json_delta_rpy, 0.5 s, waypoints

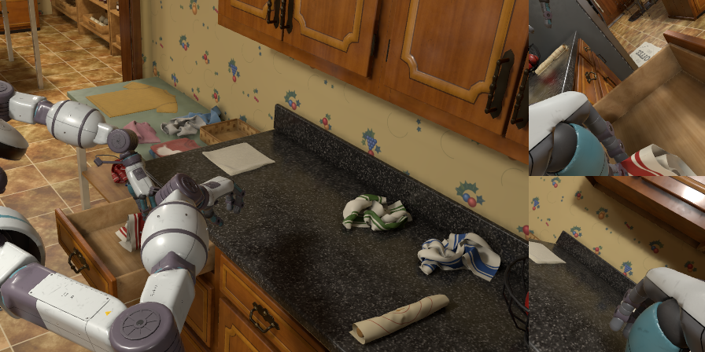R 691 -245 1063, 42 11 -90, 87 22 43, 34, tips 21 30 153, 30 85 155, 6 85 155. L 662 164 855, 14 -3 -99, -1 100 -4, 0, tips 22 -47 154, 31 -66 155, 5 -61 153. Base. Camera -137 -1414 1957, 56 68 -47, 79 -61 6

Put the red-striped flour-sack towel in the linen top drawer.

{"right": {"position": {"x": 0.1, "y": -0.1, "z": -0.1}, "thumb": {"thumb_x": -0.2, "thumb_y": -0.2, "thumb_z": 0.1}, "index": {"index_x": 0.0, "index_y": -0.1, "index_z": 0.0}, "middle": {"middle_x": 0.0, "middle_y": -0.1, "middle_z": 0.0}}, "left": {"position": {"x": -0.8, "y": -39.6, "z": -46.5}, "rotation": {"roll": 1.2, "pitch": 0.2, "yaw": -0.1}, "thumb": {"thumb_x": 4.2, "thumb_y": -33.6, "thumb_z": -15.4}, "index": {"index_x": -2.4, "index_y": 21.5, "index_z": -9.9}, "middle": {"middle_x": 1.6, "middle_y": 8.4, "middle_z": -4.6}}, "base": {"forward": -0.1, "left": 0.0, "turn_left": 0.0}}
